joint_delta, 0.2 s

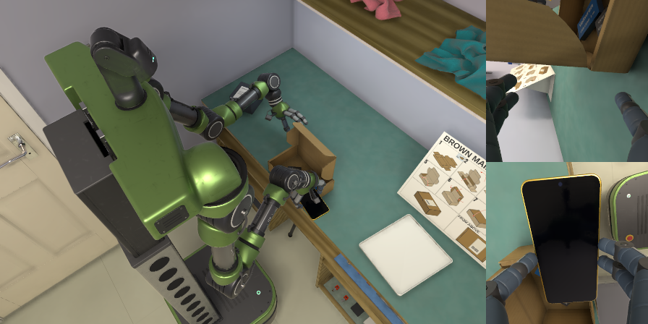R joints -22 -15 124 -24 -67 -149, 439 -133 873, 14 -2 -99, -98 14 -14, 70, tips 0 -43 145, 12 44 147, -12 44 147. L joints 11 26 62 30 -96 -95, 610 138 869, 4 -94 -33, -10 32 -94, 116, tips 0 67 146, 12 -66 146, -12 -66 146. Torso joints 640. Base. Camera -48 -636 2121, 25 52 -82, 82 -57 -11

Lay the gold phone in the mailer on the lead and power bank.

R421549454481490528485t500516498i500486499m500487499 L500500499500500500499i500500500m500500500 B500500500
